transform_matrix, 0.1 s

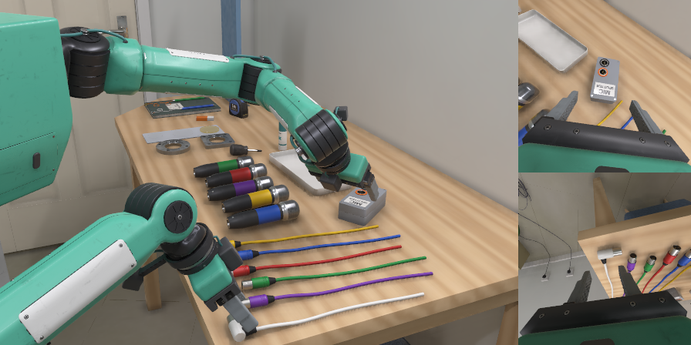R 564 81 55, 31 39 -86, -77 63 1, 51. L 569 479 90, 4 67 -74, 100 -6 1, 97. Camera 893 -409 535, -48 78 -40, 85 52 0
right matrix: -0.549 -0.775 0.313 0.564 -0.668 0.632 0.393 0.081 -0.503 0.007 -0.864 0.055; gripper: 0.051
left matrix: 0.040 0.998 0.044 0.569 0.743 -0.059 0.667 0.479 0.668 0.006 -0.744 0.090; gripper: 0.097

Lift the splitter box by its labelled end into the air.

right matrix: -0.550 -0.775 0.313 0.564 -0.668 0.632 0.392 0.081 -0.501 0.007 -0.865 0.048; gripper: 0.033
left matrix: 0.041 0.998 0.043 0.569 0.743 -0.059 0.666 0.483 0.668 0.005 -0.744 0.079; gripper: 0.089
